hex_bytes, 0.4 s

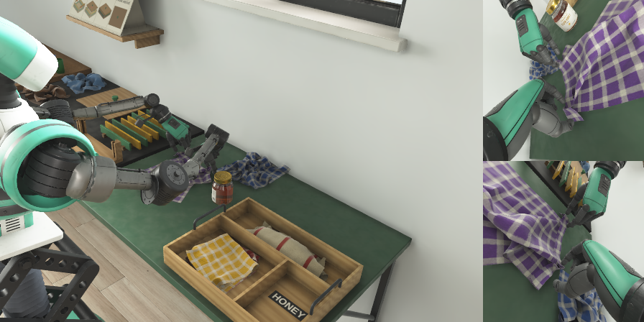R -74 857 1354, 21 97 13, -52 0 85, 21, tips 15 22 124, 15 72 126, 7 43 72, -10 41 64, -21 39 59. L -196 858 1469, 12 97 21, -86 0 50, 21, tips 15 -22 124, 15 -72 126, 6 -43 74, -10 -40 66, -22 -39 59. Base. Camera 888, 2 52 85, 100 -5 0

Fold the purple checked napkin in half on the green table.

7ED7F37C9800800800C928008008008008008008008008008007FF8148008008007F68097CE80580081BC958008008007FD80F808800800800800800800800800800800800800
